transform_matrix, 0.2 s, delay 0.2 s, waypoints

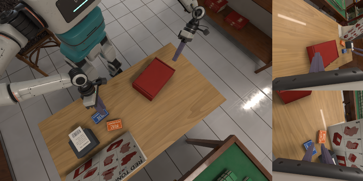R 439 -310 900, 36 -18 -91, 64 -67 38, 30. L 602 198 913, 5 -65 -76, -15 -76 64, 0. Base. Camera 669 -307 1600, -20 27 -94, 82 58 -1
right matrix: 0.681 0.637 0.361 0.439 0.721 -0.669 -0.181 -0.310 0.126 0.383 -0.915 0.900; gripper: 0.030
left matrix: 0.988 -0.148 0.053 0.602 -0.079 -0.757 -0.648 0.198 0.136 0.636 -0.760 0.913; gripper: 0.000
base: 0.000 0.000 0.000

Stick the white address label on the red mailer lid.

right matrix: 0.490 0.745 0.453 0.397 0.869 -0.460 -0.184 -0.400 0.071 0.484 -0.872 0.893
left matrix: 0.988 -0.145 0.059 0.602 -0.074 -0.761 -0.644 0.198 0.138 0.632 -0.763 0.913
